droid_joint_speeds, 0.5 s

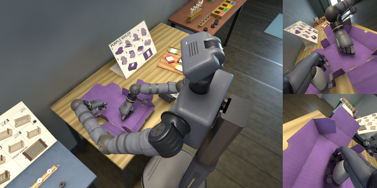R joints 19 16 -41 91 47 -70 -44, 437 -20 -1, 0 -6 -100, 17 98 -6, 16, tips 17 25 106, 17 69 107, 7 43 74, -10 40 66, -21 39 60. L joints 47 14 -39 54 77 -84 -68, 564 83 81, -17 -5 -98, -1 100 -5, 13, tips 17 -27 106, 17 -67 108, 6 -44 74, -10 -40 66, -21 -39 60. Torso joints 787. Base. Camera -32 545 1161, 34 -53 -78, -85 -53 0

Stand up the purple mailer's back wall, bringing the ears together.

[0.00, 0.00, 0.00, 0.00, 0.00, 0.00, 0.00, 0.76, 0.000, 0.000, 0.000, 0.000, 0.000, 0.000, 0.000, 0.000, 0.000, 0.000, 0.000, 0.000, 0.000, 0.000, 0.000, -0.02, -0.05, 0.00, -0.19, -0.02, 0.08, -0.15, 0.97, 0.001, -0.011, -0.001, 0.001, 0.019, 0.001, 0.000, 0.000, 0.000, 0.000, 0.000, 0.000, 0.000, 0.000, 0.000, 0.000, 0.000, 0.000, 0.000]
